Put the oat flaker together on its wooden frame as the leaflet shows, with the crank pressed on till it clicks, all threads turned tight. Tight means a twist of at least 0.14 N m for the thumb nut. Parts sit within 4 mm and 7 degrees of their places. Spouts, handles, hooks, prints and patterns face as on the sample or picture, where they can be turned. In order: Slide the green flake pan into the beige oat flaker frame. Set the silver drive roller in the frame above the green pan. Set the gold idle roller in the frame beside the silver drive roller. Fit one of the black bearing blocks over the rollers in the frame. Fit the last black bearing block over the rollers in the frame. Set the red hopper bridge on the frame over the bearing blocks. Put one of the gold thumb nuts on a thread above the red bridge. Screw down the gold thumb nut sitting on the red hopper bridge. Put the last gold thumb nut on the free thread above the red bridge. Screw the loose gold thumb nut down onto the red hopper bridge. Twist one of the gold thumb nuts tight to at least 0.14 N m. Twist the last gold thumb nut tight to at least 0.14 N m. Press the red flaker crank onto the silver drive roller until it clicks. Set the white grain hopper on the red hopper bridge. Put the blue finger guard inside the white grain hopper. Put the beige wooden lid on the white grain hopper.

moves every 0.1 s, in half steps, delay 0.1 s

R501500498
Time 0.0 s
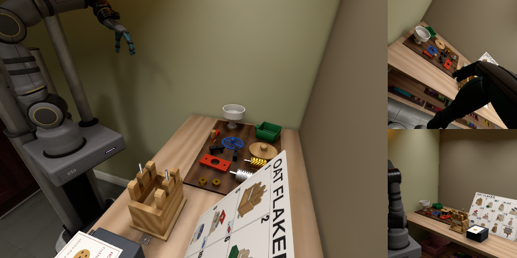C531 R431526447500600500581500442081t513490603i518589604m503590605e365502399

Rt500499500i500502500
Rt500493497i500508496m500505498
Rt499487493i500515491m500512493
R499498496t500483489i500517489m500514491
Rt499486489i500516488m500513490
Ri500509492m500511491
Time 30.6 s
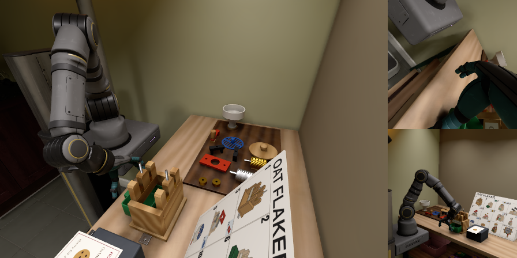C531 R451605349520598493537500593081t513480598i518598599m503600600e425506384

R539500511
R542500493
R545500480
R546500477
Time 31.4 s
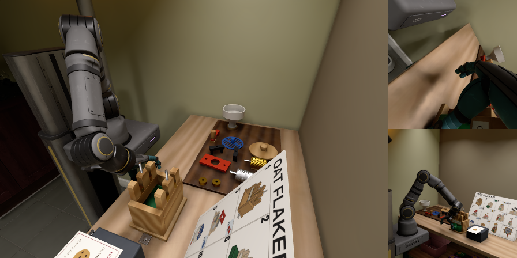C531 R464605349519598493537499593081t513480598i518598599m503600600e429508382

R514498495
R505500496
R492500503t500499500
R481500507
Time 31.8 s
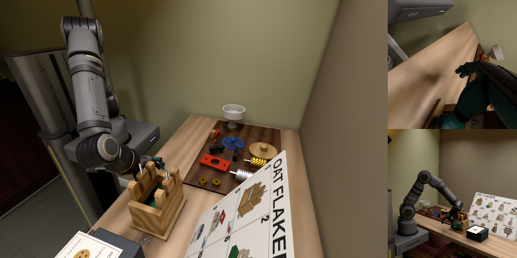C531 R466605348519598493537499593081t514480598i518598599m503600600e430508382

Rt499500500
R490500503
hold
hold
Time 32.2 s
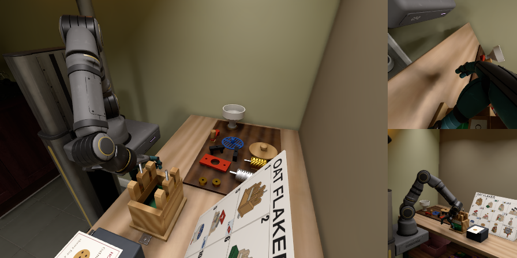C531 R464605349519598493537500593081t513480598i518598599m503600600e429508382

hold
R496496524t500505503i500495503m500494503
R498492547500500503500t500510506i500489506m500488506
R530482565497502510500t500510505i500489506m500488505
R573474568495504514500t500508504i500488504m500489503
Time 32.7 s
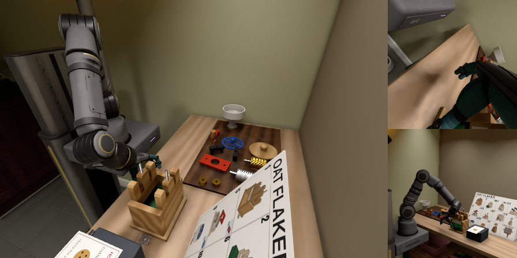C531 R463605351519598493537500593081t512482600i518596600m503596601e428506385

R617468556497506515500t500509502i500489502m500489501
R641466542495506514500t500510501i500494500m500490500
R654466525495506514500t500510501i500497500m500496500
R659468516495506514500t500506501m500501500
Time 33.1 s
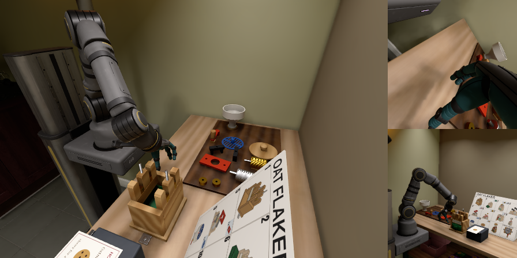C531 R480600362510599490539506592072t512495604i518580606m503579606e429505391

R663472505497506512500t500501501i500496501m500499500
R663476498497506512500t500494499i500499500
R658482489496504511500t500499499i500498500m500497500
R649488481496504511500t500500499i500499499
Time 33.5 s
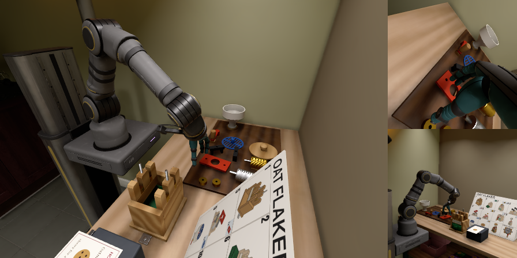C531 R507594364501599487541512590066t512499606i518577606m503578605e442511387

R632496471496504508500
R613506466498504507500t500501500
R585516460498504504500
R558522458t501509501i500494501m500497500
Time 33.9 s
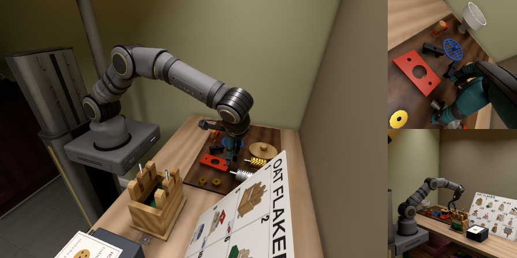C531 R531593360494599485542516589064t512500605i518576605m503576606e460527381

R530526464t500499499i500500501m500500499
R512524476t500499500i500499500m500499500
R503516488t500507500i500495500m500497500
Rt500501500i500502500m500501500
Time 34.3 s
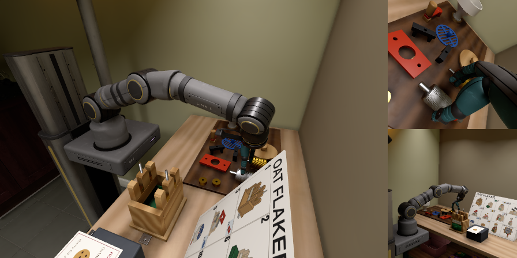C531 R539597355492599485543517589059t513503605i518574606m503575605e467541377

Rt500508500i500498500m500499500
Rt500496499i500504499m500503500
Rm500502500
R500502500t500498499i500499500m500497500
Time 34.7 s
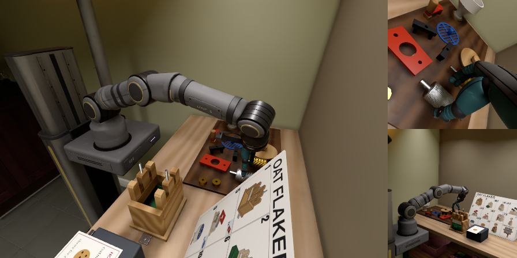C531 R539598354493599485543517589054t513507605i518573606m503575605e467542376

R500512500500498500500t500503500i500494500m500495500
R500526500t500505500m500495500
R500536500t500505500i500495500m500495500
R500538500t500504500i500495500m500495500
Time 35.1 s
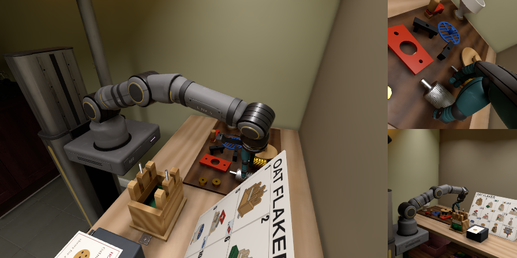C531 R539600354493599484543517589052t513506605i518570605m504571605e467542376

R500532500500498500500t500504500i500495500m500495500
R500524500t500504500i500495500m500495500
Rt500504500i500495500m500495500
Rt500504500i500495500m500495500
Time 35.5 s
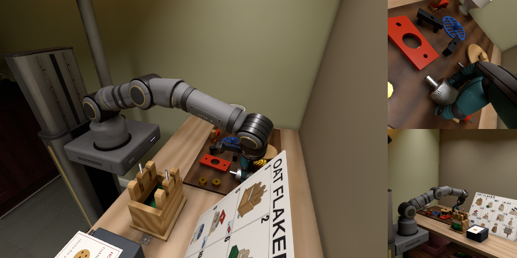C531 R539606354493599485542517589042t513511605i518565605m504566605e468544376

Rt500504500i500499500m500495500
Rt500501500i500501500m500499500
Rt501509499i500494499m500497499
Rt501518496i499487497m500494498
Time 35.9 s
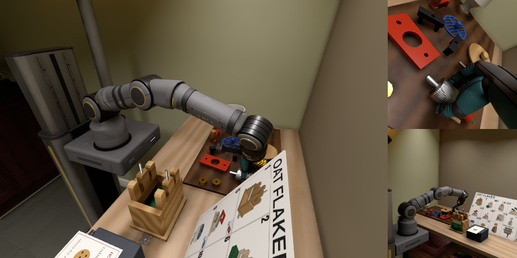C531 R539607354493599484542517589036t513514605i518562605m504562606e468544376

Rt502524494i499483496m500491497
hold
R499490498t502524493i500483495m500490497
R499480498
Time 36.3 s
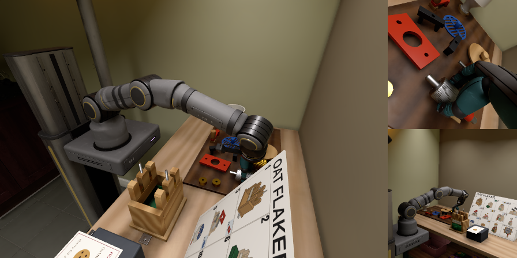C531 R539607354493599484542517589032t513516604i517560605m503561605e468544376

R499466498
R498458501
R498462501
hold
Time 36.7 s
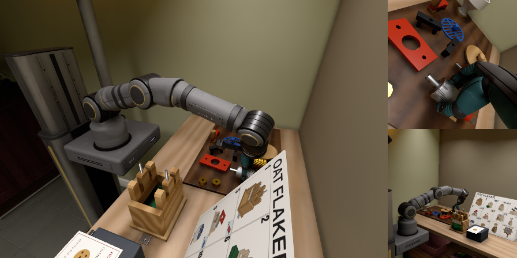C531 R539603354493599485542517589032t513516604i518560605m503561605e467543376

hold
hold
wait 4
R497496500
hold
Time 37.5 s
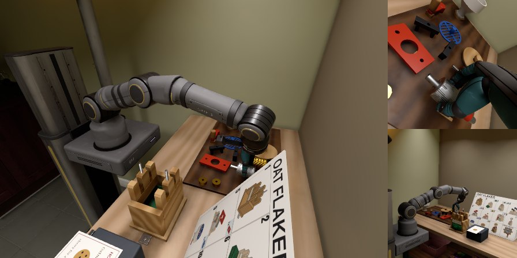C531 R539600354493599485542517589032t513516604i518560605m503561605e467543376

hold
R498494501
hold
R497492502500502500500
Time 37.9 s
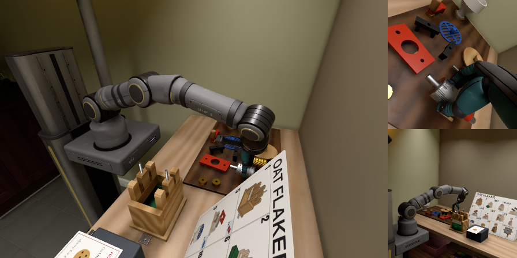C531 R539600354493599485542517589032t513516604i518560605m503561605e467542376

R493470511500504500500
R483444521500512500500
R471414528502528499500
R460402526502546499500e440390547
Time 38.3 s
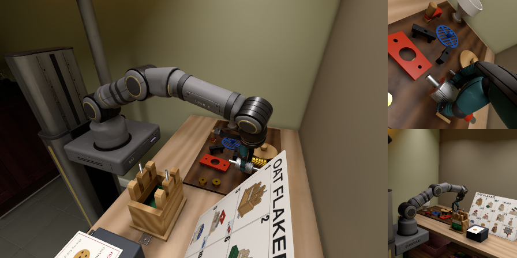C531 R538595356492599485546517587032t513516604i518560605m503561605e465538377

R451400518503560498500
R448408508503568498500
R446420499503572498500
R447428490503572498500
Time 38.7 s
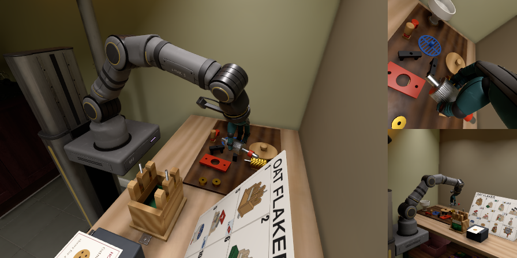C531 R529579359489599490574515566032t513516604i518560605m503561605e454519385

R448438485503572498500
R448444482502570496500
R447450478500572497500
R448454475500572497500
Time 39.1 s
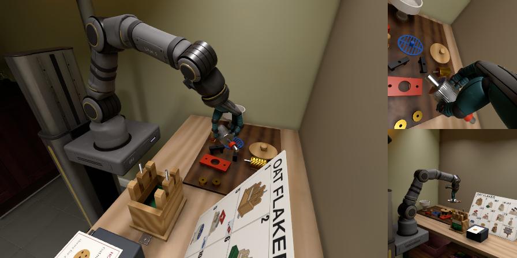C531 R520568357488599497595512528032t513516604i518560605m503561605e440508393

R448460472500572497500
R448464469499570496500
R449468466499570496500
R449470466499570496500
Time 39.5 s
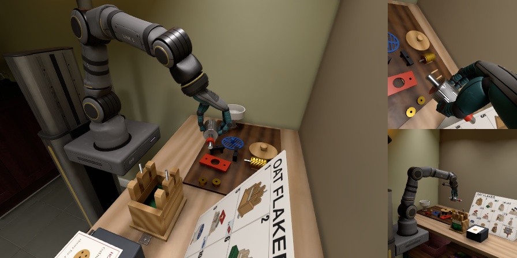C531 R511562352490599501598510484032t513516604i518560605m503561605e428503399

R450472465498572497500
R450476465498572497500
R451478462498572497500
R451482462498572497500
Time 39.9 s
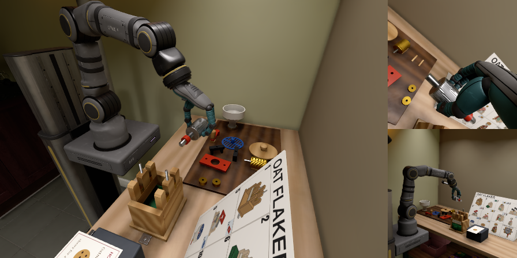C531 R502558346494600504583508444032t513516604i518560605m503561605e419502402

R451486460498572497500
R451490460496572498500
R451492460496572498500
R451496460497572500500
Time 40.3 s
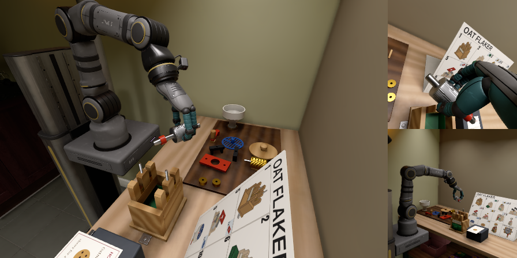C531 R494556340497600505556505417032t513516604i518560605m503561605e415502404

R453500458497574500500
R453506458496574501500
R453512458494572499500
R454518457494570499500
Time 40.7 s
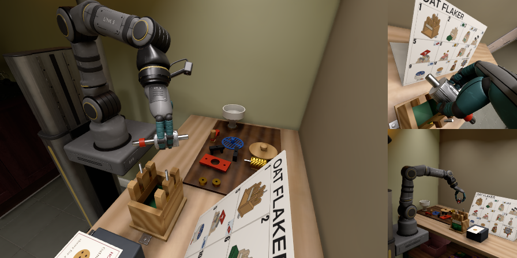C531 R484557332499600503509503400032t513516604i518560605m503561605e417502404

R458526459496568501500
R463534465497560502500
R471544472498540501500
R478550479
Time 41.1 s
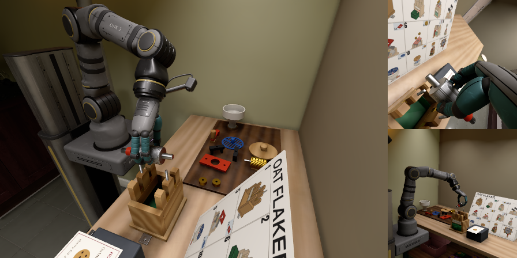C531 R477562325500600501470500405032t513516604i518560605m503561605e422502401

R486546488500506500500
R494536495500502500500
R499520498
hold
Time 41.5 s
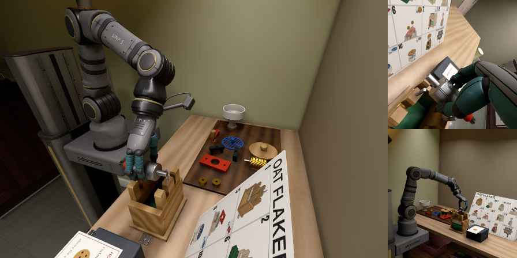C531 R475570323500600500465500406032t513516604i518560605m503561605e425503399

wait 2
R500496500
hold
R499498498
R498500497500500503500
R499504496501500504500
R500506497
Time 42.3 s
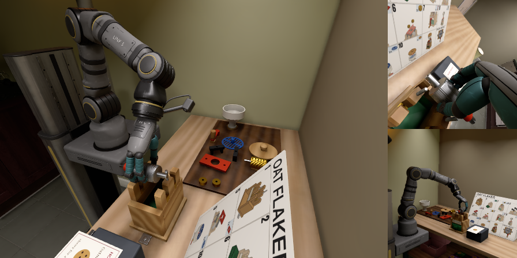C531 R475571323500600500465500406032t513516604i518560605m503561605e425503399

R502512499
R500516500
R500520500
R500524500
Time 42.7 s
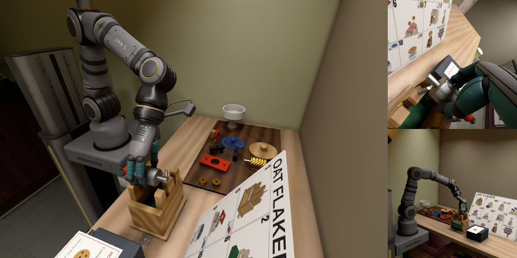C531 R475574323498600501465500406032t513516604i518560605m503561605e426503398

R500528500
R500530500
R500530500
R500528500
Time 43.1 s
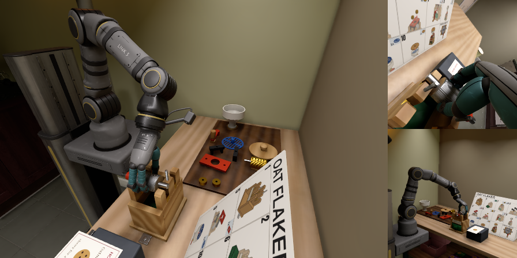C531 R475578323498600501465500406032t513516604i518560605m503561605e428504397

R500524500
R500520500
R500514500
hold
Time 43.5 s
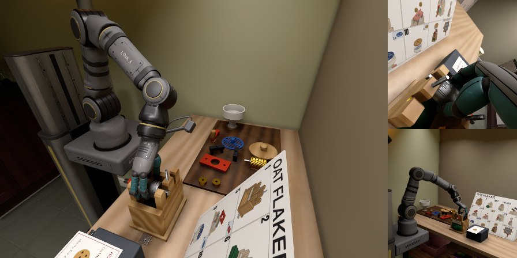C531 R475584323498600501465500406032t513516604i518560605m503561605e430504396

hold
hold
R502500499t500513498i499491499m501495499
R502502499t500499500i500499500m500499500
Ri500501500m500501500
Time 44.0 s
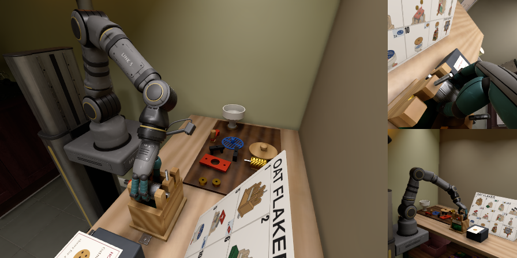C531 R474585323498600501465500406032t513516604i518560605m503561605e430504396

R500502500t500499500i500501500m500502500
R500500500t500499500i500502500m500502500
R500496500t500498500i500503500m500503500
R500476500t500493500i500509500m500508500
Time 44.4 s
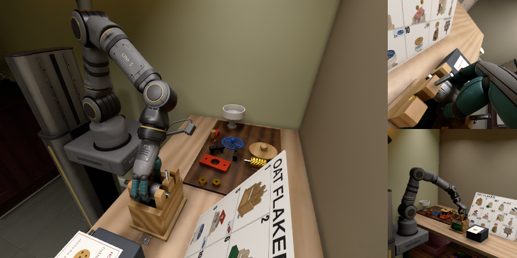C531 R475585323498600501465500406036t513513605i518562606m503563606e430504396

R502454499t500489500i500513500m500512500
R504432502
R512420509499500498500
R533412530499498496500
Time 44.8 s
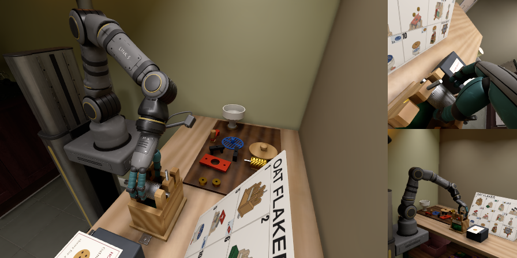C531 R475580323498600501465500406055t513505605i518573606m503573606e428504397

R556412553498498494500
R582430576498498491500
R601454591497500490500
R611482598497500490500
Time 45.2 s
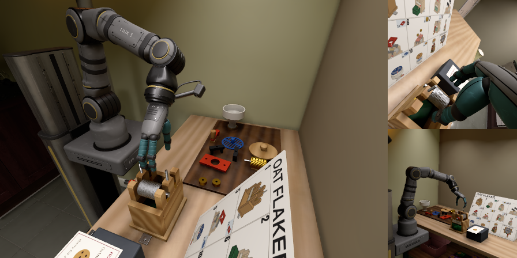C531 R483564331502600499466500406061t513502605i518576606m503576606e425503400

R616502600497498490500
R617518599497498490500
R617528596497498490500
R618538591497498490500
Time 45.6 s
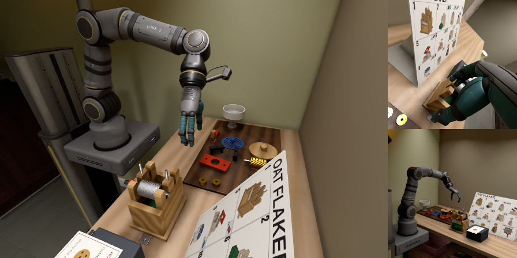C531 R503563348508600497467500406061t513502605i518576606m503576606e433504401

R619548585497498490500
R621558578497498490500
R619566569497500490500
R618576558497500490500
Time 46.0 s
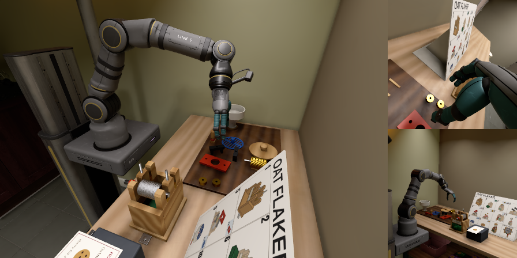C531 R525570364514599495467500405061t513502605i518576606m503576606e448511402

R614584543498498491500
R602588520499498493500
R583584499498498494500
R561570483
